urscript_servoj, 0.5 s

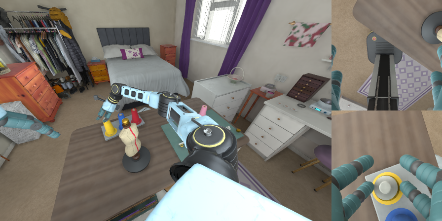R joints 69 45 -63 54 101 -61 43, 687 -307 162, 45 46 -76, 70 -72 -2, 29, tips 19 -22 131, 19 23 131, -19 25 131, -19 -24 131. L joints 129 6 -100 72 -52 97 -26, 452 -14 404, 0 0 -100, 0 -100 0, 112, tips 19 66 131, 19 -66 131, -19 -66 131, -19 66 131. Torso joints 785. Base. Head -60 39. Camera 108 -65 626, 38 -67 -64, -87 -50 1
servoj([1.2007, 0.7940, -1.0972, 0.9364, 1.7603, -1.0601, 0.7497]) # right
rq_move(189) # right
set_thumb([0.019, -0.022, 0.131]) # right
set_index([0.019, 0.023, 0.131]) # right
set_middle([-0.019, 0.025, 0.131]) # right
set_ring([-0.019, -0.024, 0.131]) # right
servoj([2.2483, 0.1061, -1.7471, 1.2502, -0.9134, 1.6995, -0.4451]) # left
rq_move(0) # left
set_thumb([0.019, 0.066, 0.131]) # left
set_index([0.019, -0.066, 0.131]) # left
set_middle([-0.019, -0.066, 0.131]) # left
set_ring([-0.019, 0.066, 0.131]) # left
set_torso([0.785])
set_base([0.000, 0.000, 0.0000])
set_head([-1.0514, 0.6889])

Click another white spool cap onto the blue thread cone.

servoj([1.2129, 0.9030, -1.0916, 1.0932, 1.7450, -1.0856, 0.8714]) # right
set_middle([-0.019, 0.023, 0.131]) # right
set_ring([-0.019, -0.022, 0.131]) # right
servoj([2.2496, 0.1063, -1.7464, 1.2531, -0.9129, 1.6989, -0.4425]) # left
set_base([0.000, 0.000, 0.0004])
set_head([-1.0503, 0.6895])
